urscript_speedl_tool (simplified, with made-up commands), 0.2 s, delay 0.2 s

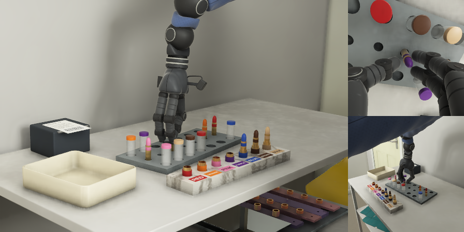R 0 414 1502, -7 99 -14, -39 -16 -91, 17, tips 0 -21 176, 15 19 178, -15 19 178. Camera 472, 1 24 97, 100 -2 0

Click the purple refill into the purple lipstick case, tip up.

speedl(in_tool([0.000, 0.000, 0.000, 0.00, 0.00, 0.00]), a=5)
rq_move(250)
set_thumb([0.000, 0.013, 0.000])
set_index([0.000, -0.011, 0.000])
set_middle([0.000, -0.016, 0.000])
